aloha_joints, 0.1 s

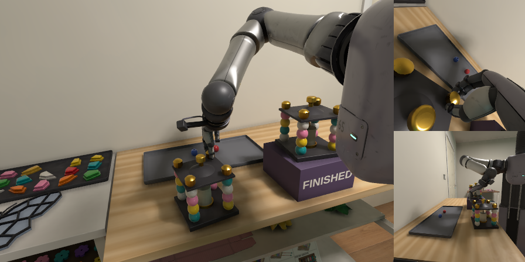R joints 122 59 37 138 62 94 -30, 357 -243 953, 0 -1 -100, 31 -95 1, 17, tips 13 24 104, 19 54 105, 5 52 105, -8 35 48. Torso joints 832. Base. Camera 255 316 1239, 22 -91 -36, -98 -20 -9
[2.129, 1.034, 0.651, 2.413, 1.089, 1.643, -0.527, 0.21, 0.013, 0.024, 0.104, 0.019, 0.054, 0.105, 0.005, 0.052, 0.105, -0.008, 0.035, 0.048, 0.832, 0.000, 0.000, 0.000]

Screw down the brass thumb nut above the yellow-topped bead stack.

[2.120, 1.020, 0.666, 2.394, 1.123, 1.651, -0.496, 0.03, 0.015, 0.041, 0.099, 0.018, 0.046, 0.103, 0.005, 0.046, 0.102, -0.008, 0.035, 0.047, 0.832, 0.000, 0.000, 0.000]
